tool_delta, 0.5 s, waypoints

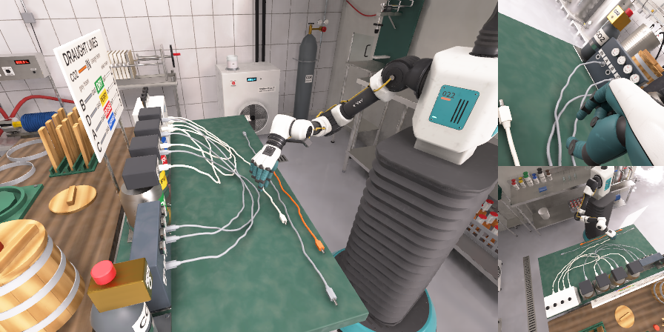R 46 537 675, -19 96 -20, -47 -27 -84, 15, tips 15 26 124, 16 68 125, 6 44 74, -10 41 66, -21 39 59. Base. Camera 1444, 0 56 83, 100 1 0

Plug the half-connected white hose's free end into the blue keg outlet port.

R533491507504531554501t500500500i500500500m500500500r500500500l500500500 B500500500
